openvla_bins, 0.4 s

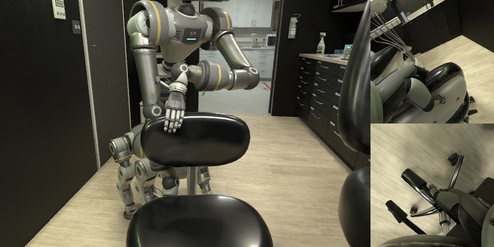R -87 426 995, -19 54 -82, 21 84 50, 0, tips 50 79 70, 24 89 101, 5 77 109, -12 72 104, -30 70 90. L -64 3 903, -25 93 29, -8 -32 95, 63, tips 20 -17 104, 18 -91 103, 3 -93 104, -11 -93 101, -23 -90 84. Camera 1062, 0 -95 -30

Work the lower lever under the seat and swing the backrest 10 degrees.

128 128 128 128 128 128 0 128 128 128 128 128 128 128 128 128 128 128 128 128 128 128 128 128 128 128 128 128 152 128 128 128 128 128 128 128 128 128 128 128 128 128 128 128
